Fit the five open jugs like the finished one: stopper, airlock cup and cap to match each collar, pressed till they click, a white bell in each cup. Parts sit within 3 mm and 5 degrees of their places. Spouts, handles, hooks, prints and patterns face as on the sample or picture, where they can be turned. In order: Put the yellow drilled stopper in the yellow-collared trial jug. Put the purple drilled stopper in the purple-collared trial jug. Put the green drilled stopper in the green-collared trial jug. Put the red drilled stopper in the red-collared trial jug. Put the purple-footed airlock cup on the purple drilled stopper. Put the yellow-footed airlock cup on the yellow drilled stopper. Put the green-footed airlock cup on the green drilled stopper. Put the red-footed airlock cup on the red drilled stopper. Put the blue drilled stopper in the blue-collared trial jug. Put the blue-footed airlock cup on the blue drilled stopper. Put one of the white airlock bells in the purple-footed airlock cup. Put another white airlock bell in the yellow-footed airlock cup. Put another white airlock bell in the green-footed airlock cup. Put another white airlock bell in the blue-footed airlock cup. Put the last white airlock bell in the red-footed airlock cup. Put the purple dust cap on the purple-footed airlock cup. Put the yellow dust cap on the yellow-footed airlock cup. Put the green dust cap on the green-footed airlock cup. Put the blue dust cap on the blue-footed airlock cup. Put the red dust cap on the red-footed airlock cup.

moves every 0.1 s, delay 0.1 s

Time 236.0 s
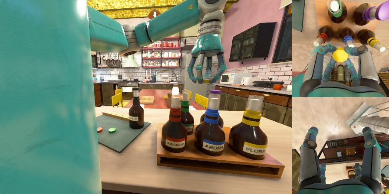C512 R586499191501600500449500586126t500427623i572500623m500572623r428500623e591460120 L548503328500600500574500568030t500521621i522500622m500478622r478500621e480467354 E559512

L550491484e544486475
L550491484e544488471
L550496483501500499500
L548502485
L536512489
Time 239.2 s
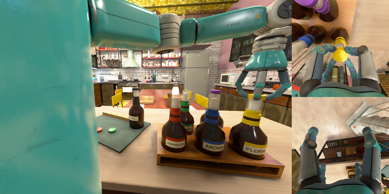C512 R586499191500600500449500586126t500427623i572500623m500572623r428500623e591460120 L585515322501600500574500568030t500521621i522500621m500478621r478500621e514470334 E559512

L499513500
L499515500t500471481m500540469r540500469
L499515500
hold
hold
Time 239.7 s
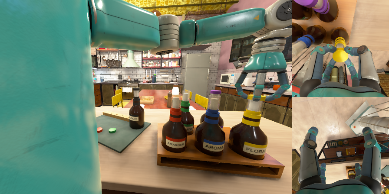C512 R586499191501600500449500586126t500427623i572500623m500572623r428500623e591461120 L585516323502600500574499568030t500521621i521500621m500478621r478500621e514471334 E559512

L499506500t500477487i467500479m500533479r533500479
L500499500t500492497i487500495m500513495r513500495
L500498499t500501500i500500501m500500501r500500501
Lt500502500i501500500m500499500r498500500
Lt500503500i502500500m500498500r497500500
L499498500t500503499i503500499m500497499r497500499
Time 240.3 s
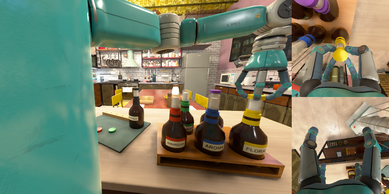C512 R586499191500600500449500586126t500427623i572500623m500572623r428500623e591460120 L585515322500600500574500568035t500524622i524500622m500476622r476500622e514470334 E559512

L499489500t500507500i507500500m500493500r494500500
L498478500t500506501i507500501m500493501r494500501
L494468501r495500501
L486464504r497500501
L470471510t500501501
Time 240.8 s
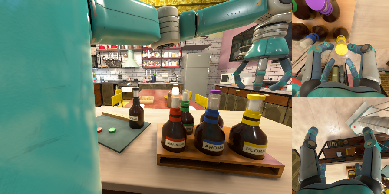C512 R586499191500600500449500586126t500427623i572500623m500572623r428500623e591460120 L583506323500600500574500568049t500531622i531500623m500469623r469500623e513466334 E559512

L455483515
L447496517
L446504517r499500500
L446508517
L447508517
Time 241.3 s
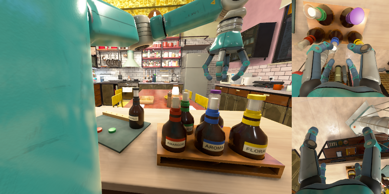C512 R586499191500600500449500586126t500427623i572500623m500572623r428500623e591460120 L559501331501600501574499568050t500532623i532500623m500468623r468500623e493463348 E559512

L447508517499500501500
L447508517
L447508517
L446508517
L447508517
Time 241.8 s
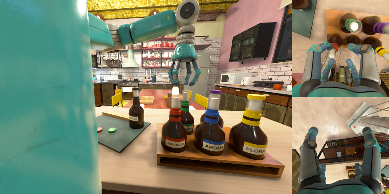C512 R586499191500600500449500586126t500427623i572500623m500572623r428500623e591460120 L530507341500600500574500568050t500532623i532500623m500468623r468500623e463464357 E559512

L447508517
L447508517
L447508518
L447508518
L447508518
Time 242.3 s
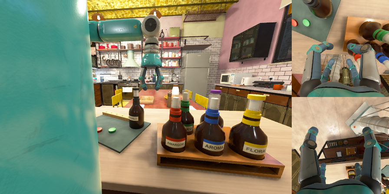C512 R586499191500600500449500586126t500427623i572500623m500572623r428500623e591460120 L502512351500600500574500568050t500532623i532500623m500468623r468500623e432460353 E559512

L447508517
L447509518
L447509518e466484466
L448511517501500500500e472488469
L451519516
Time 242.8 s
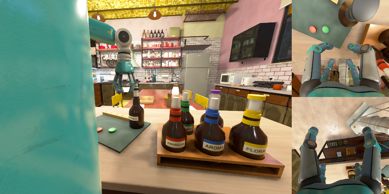C512 R586499191500600500449500586126t500427623i572500623m500572623r428500623e591460120 L473517360500600500574500568050t500532623i532500623m500468623r468500623e409450336 E559512

L456529515
L467539511
L478547507
L488553503
L495553501
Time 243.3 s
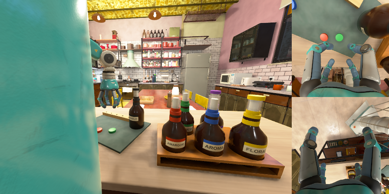C512 R586499191500600500449500586126t500427623i572500623m500572623r428500623e591461120 L456538367500600500574500568050t500532623i532500623m500468623r468500623e404447329 E559512

L499546500
L500537499
L500527499
L500518499
L500508500
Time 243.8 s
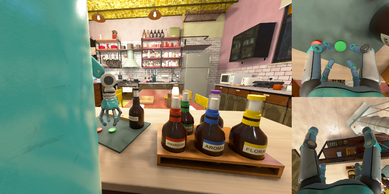C512 R586499191500600500449500586126t500427623i572500623m500572623r428500623e591461120 L455559367500600500574500568050t500532623i532500623m500468623r468500623e412454339 E559512

hold
hold
hold
L500506500
L499513500
L499517500
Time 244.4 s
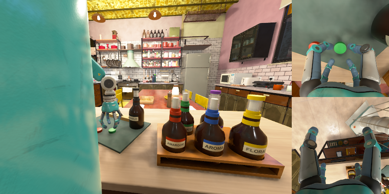C512 R586499191500600500449500586126t500427623i572500623m500572623r428500623e591461120 L455563367500600500573500568050t500532623i532500623m500468623r468500623e413455341 E559512

L500516500
L499512500
L499507500
L500503499
L500500499
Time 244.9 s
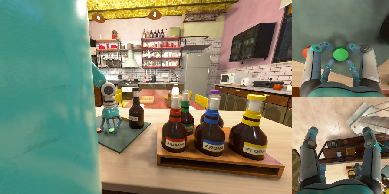C512 R586499191500600500449500586126t500427623i572500623m500572623r428500623e591461120 L455570367500600500574500568050t500532623i532500623m500468623r468500623e416459345 E559512

hold
Lt500496500i496500500m500504500r504500500
Lt500488500i488500500m500512500r512500500
Lt500488500
Lt500497499i495500499m500505499r505500499
Lt500486493i480500490m500521490r520500490
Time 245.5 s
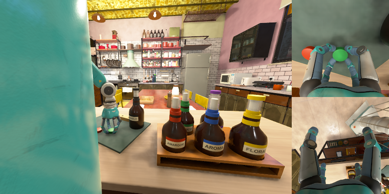C512 R586499191500600500449500586126t500427623i572500623m500572623r428500623e591461120 L455570367500600500573500568034t500523624i524500624m500475624r476500624e416459345 E559512

Lt500474484i465500476m500536476r535500477
Lt500468478i458500466m500542466r542500467
Li459500467
Lt500470479i460500468r540500468
hold
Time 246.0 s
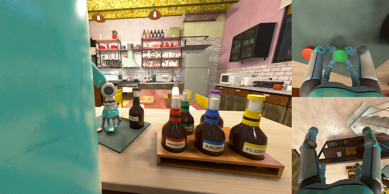C512 R586499191500600500449500586126t500427623i572500623m500572623r428500623e591461120 L455570367500600500574500568030t500521622i522500622m500478622r478500622e416459345 E559512

Lt500471480
L500498500
L500492500
L500484500
L499474500
L500464500
L501454500e482484478
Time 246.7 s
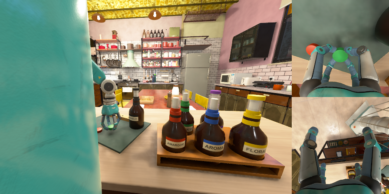C512 R586499191500600500449500586126t500427623i572500623m500572623r428500623e591461120 L455564367500600500574500568030t500521622i522500622m500478622r478500622e414456342 E559512

L503448500
L509447498
L518449496
L530456494
L539464492
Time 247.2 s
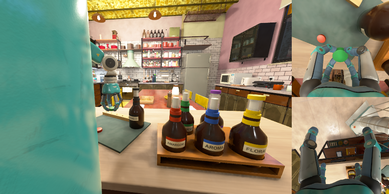C512 R586499191501600500449500586126t500427623i572500623m500572623r428500623e591460120 L459537366500600501574500568030t500521622i522500622m500478622r478500622e406448332 E559512

L546472491499500500500
L549478490
L551481490
L552482490
L551482489
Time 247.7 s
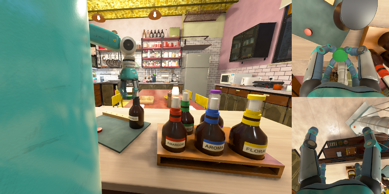C512 R586499191501600500449500586126t500427623i572500623m500572623r428500623e591460120 L483522361500600500574500568030t500521621i522500622m500478622r478500621e415454342 E559512

L551482489
L551482489e546512522
L551482489
L551482490
L551483490
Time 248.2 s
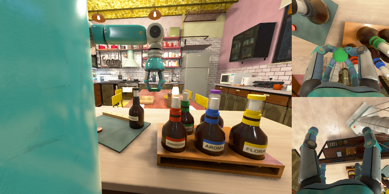C512 R586499191501600500449500586126t500427623i572500623m500572623r428500623e591460120 L511513355500600500574500568030t500521621i522500622m500478622r478500622e439461355 E559512

L551483489
L550486489
L543493490
L534501492
L519507496
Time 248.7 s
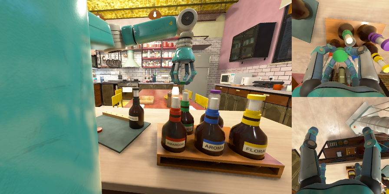C512 R586499191500600500449500586126t500427623i572500623m500572623r428500623e591460120 L538506350500600500574500568030t500521621i522500622m500478622r478500622e467464357 E559512

L506511499
L499508500
hold
hold
hold
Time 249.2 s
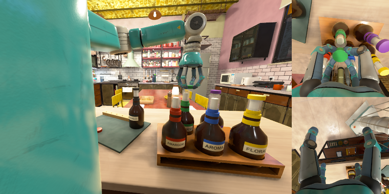C512 R586499191500600500449500586126t500427623i572500623m500572623r428500623e591460120 L543510349500600500574500568030t500521621i522500622m500478622r478500622e472466357 E559512

L500499504
L500501508
L500502512
L500502513
L500502510
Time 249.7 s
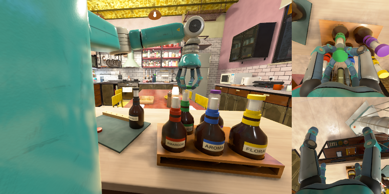C512 R586499191500600500449500586126t500427623i572500623m500572623r428500623e591460120 L543511353500600500574500568030t500521621i522500622m500478622r478500622e472467357 E559512

L500502505
L500502502
L499503500
L499504499
L499504499
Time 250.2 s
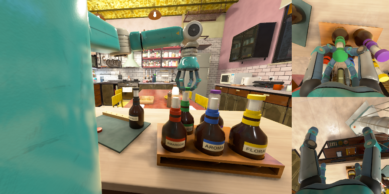C512 R586499191500600500449500586126t500427623i572500623m500572623r428500623e591460120 L544513355500600500574500568030t500521621i522500622m500478622r478500622e472468357 E559512

hold
L499500500
hold
hold
L500503500
L500507499
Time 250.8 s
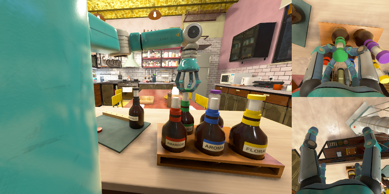C512 R586499191500600500449500586126t500427623i572500623m500572623r428500623e591460120 L544514355500600500574500568030t500521621i522500622m500478622r478500622e472469357 E559512

L499508499
L499510500
L499513500
L499514500
L499514500
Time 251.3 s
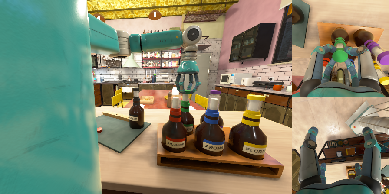C512 R586499191501600501449500586126t500427623i572500623m500572623r428500623e591461120 L544516355501600500574499568030t500521621i521500621m500478621r478500621e472470358 E559512

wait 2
L499506500t500484492i476500488m500524488r524500488
L499499500t500500501i499500500m500501500r501500500
L500498500t500501500i501500500m500499500r499500500
Lt500502500i502500500m500498500r498500500
Lt500503500i502500500m500498500r498500500
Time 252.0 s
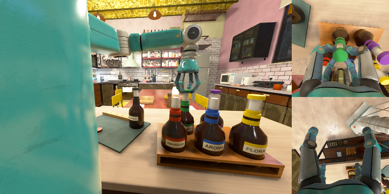C512 R586499191500600500449500586126t500427623i572500623m500572623r428500623e591460120 L544515355500600500574500568034t500523622i523500622m500476622r476500622e471469357 E559512

L499498500t500506500i506500500m500495500r494500500
L499490500t500508501i507500501m500493501r493500501
L498480500t500506501
L489472503i504500501
L478471507
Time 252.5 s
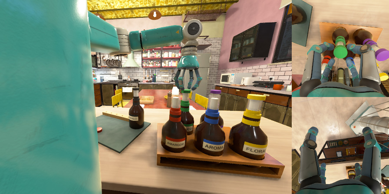C512 R586499191500600500449500586126t500427623i572500623m500572623r428500623e591460120 L543510355500600500574500568049t500531623i530500623m500469623r469500623e471468357 E559512

L464479512t500501500
L453489516
L447496517r499500500
L447500517
L448502517
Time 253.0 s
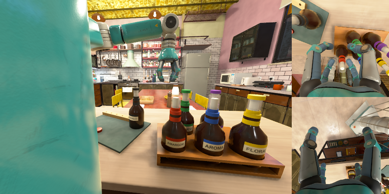C512 R586499191500600500449500586126t500427623i572500623m500572623r428500623e591460120 L521503363500600500574500568051t500532623i532500623m500468623r468500623e452463357 E559512

L448502518
L448502518
L448502517
L447502517
L447502518
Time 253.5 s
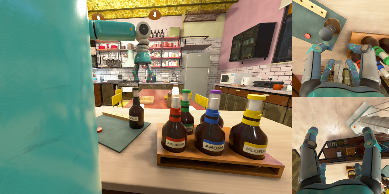C512 R586499191500600500449500586126t500427623i572500623m500572623r428500623e591460120 L493505372500600500574500568051t500532623i532500623m500468623r468500623e427458350 E559512

L447503518
L448503517e472491477
L448502518
L448502518
L447503518
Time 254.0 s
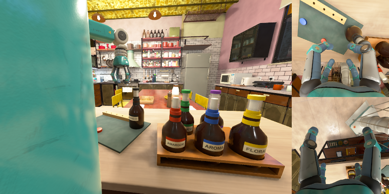C512 R586499191500600500449500586126t500427623i572500623m500572623r428500623e591460120 L465507382500600499574500568051t500532623i532500623m500468623r468500623e410452337 E559512

L448502517501500501500
L448502517
L448502518
L447503518
L448505517e495503496
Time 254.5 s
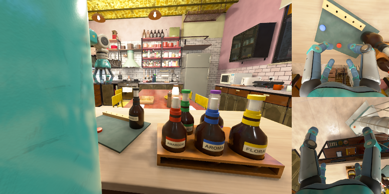C512 R586499191500600500449500586126t500427623i572500623m500572623r428500623e591460120 L437509392500600500574500568051t500532623i532500623m500468623r468500623e403449329 E559512

L450511516e497505500
L455520515e500506504
L464533512e503507508
L475543509e505509511
L487550505e507510513
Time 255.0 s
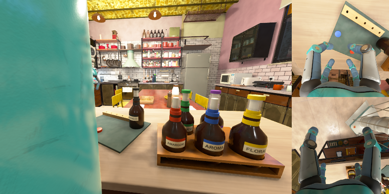C512 R586499191500600500449500586126t500427623i572500623m500572623r428500623e591460120 L414521400501600500574500568051t500532623i532500623m500468623r468500623e403451330 E559512

L495553501e509511515
L498553499
L499551499
L499544500
L499537500
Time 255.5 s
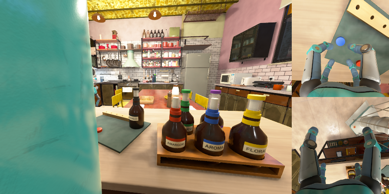C512 R586499191500600500449500586126t500427623i572500623m500572623r428500623e591460120 L412550401501600500574500568051t500532623i532500623m500468623r468500623e409457339 E559512

L500526500501500501500
L500517499
L500508499500500500500
hold
hold
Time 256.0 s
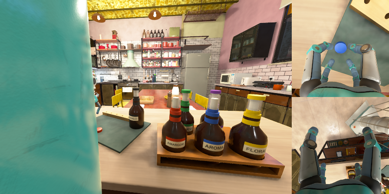C512 R586499191500600500449500586126t500427623i572500623m500572623r428500623e591460120 L412561401500600500573500568051t500532623i532500623m500468623r468500623e415462345 E559512

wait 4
L500499500
hold
L500499500
hold
L500502500
L500509499
L500515499
L500517499
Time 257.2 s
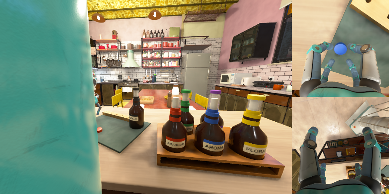C512 R586499191500600500449500586126t500427623i572500623m500572623r428500623e591460120 L412564401500600500574500568051t500532623i532500623m500468623r468500623e416462346 E559512

L500515499
L500510500
L499505500
hold
hold
